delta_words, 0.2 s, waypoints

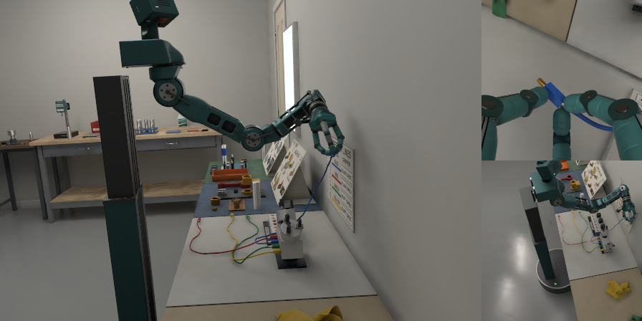R 289 261 1330, 19 82 -54, 27 49 83, 14, tips 0 -25 153, 10 6 148, -8 5 149. Base. Camera 646, -1 20 98, 100 6 0

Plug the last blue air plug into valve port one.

R right 0 close 14t500502499i488493491m510494493 B500500500
